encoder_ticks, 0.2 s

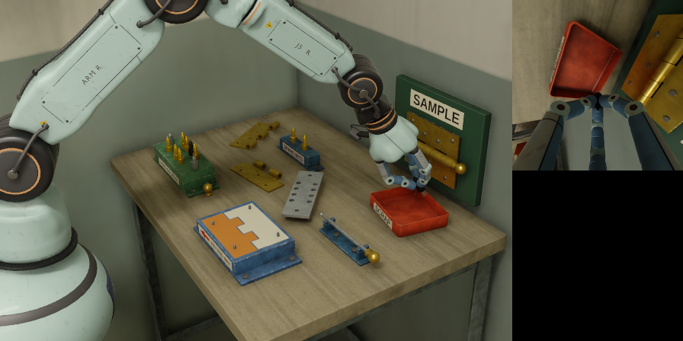R joints 19 36 86 11 22 -11, 634 -217 96, 46 -13 -88, 84 -25 48, 4, tips 0 -10 147, 10 5 147, -8 5 147. Torso joints 269. Base. Camera -117 -1009 728, 40 78 -49, 87 -49 -6
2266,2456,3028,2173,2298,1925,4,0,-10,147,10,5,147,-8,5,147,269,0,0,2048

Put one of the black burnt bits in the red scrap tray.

2263,2477,3033,2183,2271,1916,0,0,-5,144,2,1,143,-1,0,143,269,0,0,2048
